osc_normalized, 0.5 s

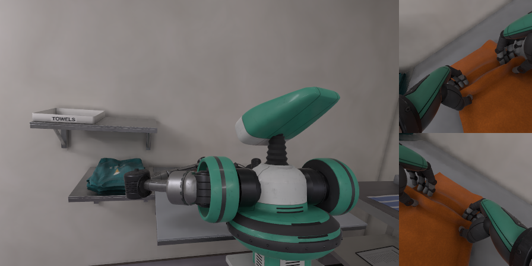R 516 -62 839, 5 19 -98, 100 -1 5, 23, tips 16 32 123, 21 68 125, 4 70 124, -12 69 121, -28 70 109. L 526 73 840, 4 -21 -98, -99 12 -6, 28, tips 16 -29 123, 21 -71 125, 4 -72 125, -12 -70 122, -27 -70 109. Base. Camera -509 410 1354, 95 -24 -19, -22 -97 9

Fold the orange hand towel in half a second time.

[0.001, 0.004, -0.008, 0.000, 0.000, 0.000, 1.00, 0.004, 0.061, -0.022, -0.002, -0.053, -0.014, 0.001, -0.035, -0.006, 0.000, -0.025, 0.002, -0.001, -0.024, 0.000, 0.000, 0.000, 0.000, 0.000, 0.000, 0.000, 1.00, 0.014, -0.148, -0.048, -0.007, 0.086, -0.015, 0.000, 0.054, -0.011, 0.001, 0.017, 0.001, -0.006, 0.015, 0.000, 0.000, 0.000, 0.000]
